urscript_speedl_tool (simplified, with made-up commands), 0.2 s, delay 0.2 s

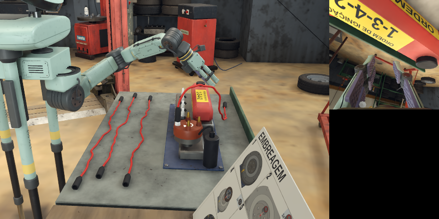R 196 394 1283, 67 73 13, -43 23 88, 38. Base. Camera 573, 0 38 93, 100 -1 0

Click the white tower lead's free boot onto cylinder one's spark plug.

speedl(in_tool([-0.126, 0.053, 0.097, -0.54, 0.12, -0.49]), a=5)
rq_move(174)
set_base([0.000, 0.000, 0.00])
